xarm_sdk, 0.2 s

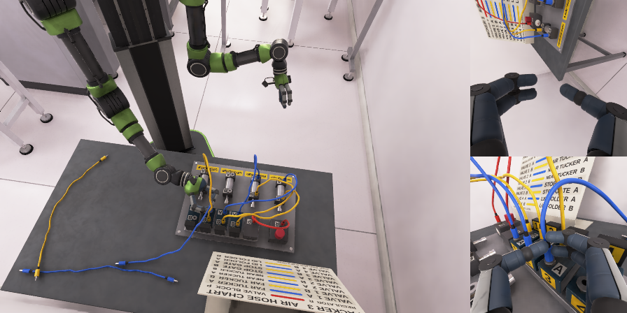R 654 30 98, 97 22 -6, 22 -97 0, 0, tips 0 -9 126, 12 5 132, -12 10 131. L 382 480 200, 87 -17 -47, -43 21 -88, 31, tips 0 24 129, 12 -24 130, -12 -24 130. Base. Camera 996 -41 1073, -46 22 -86, 39 92 2
right.set_servo_cartesian([653.7, 29.6, 98.3, 179.5, -86.7, 13.4])
right.set_gripper_position(0)
right.move_thumb(0.0, -9.0, 126.2)
right.move_index(11.5, 4.5, 132.1)
right.move_middle(-11.5, 9.8, 130.7)
left.set_servo_cartesian([382.3, 480.0, 199.8, -118.2, 6.3, -104.2])
left.set_gripper_position(207)
left.move_thumb(0.0, 24.2, 129.4)
left.move_index(11.5, -23.5, 130.2)
left.move_middle(-11.5, -23.5, 130.2)
base.move(0.0, 0.0, 0.0)

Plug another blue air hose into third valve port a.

right.set_servo_cartesian([653.0, 29.3, 96.8, 177.5, -86.2, 15.2])
right.move_thumb(0.0, 2.8, 118.2)
right.move_index(11.5, -8.3, 122.5)
right.move_middle(-11.5, -1.8, 123.1)
left.set_servo_cartesian([383.0, 480.0, 199.8, -118.2, 6.3, -104.2])
left.set_gripper_position(210)
left.move_thumb(0.0, 24.4, 129.5)
left.move_index(11.5, -23.8, 130.3)
left.move_middle(-11.5, -23.8, 130.3)
base.move(0.2, 0.0, 0.0)
